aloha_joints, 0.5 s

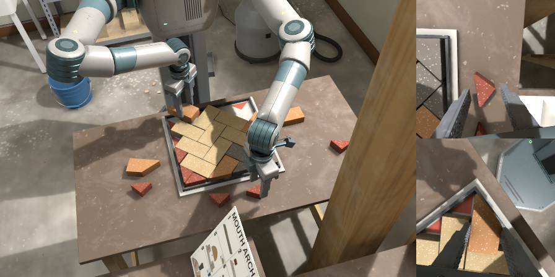R joints 101 23 -111 134 -94 71 65, 397 -67 898, 0 0 -100, -71 70 0, 55. L joints 91 10 -105 52 -80 78 -39, 773 89 876, 0 0 -100, 99 17 0, 55. Torso joints 689. Base. Camera 1407 -165 1980, -61 10 -78, 24 97 -6
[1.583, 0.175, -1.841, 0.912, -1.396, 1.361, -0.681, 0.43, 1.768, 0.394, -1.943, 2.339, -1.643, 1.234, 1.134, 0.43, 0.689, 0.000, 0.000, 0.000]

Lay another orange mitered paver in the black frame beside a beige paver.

[1.555, 0.161, -1.846, 0.883, -1.405, 1.344, -0.684, 0.12, 1.725, 0.390, -1.969, 2.313, -1.703, 1.228, 1.129, 0.53, 0.689, 0.000, 0.000, 0.000]
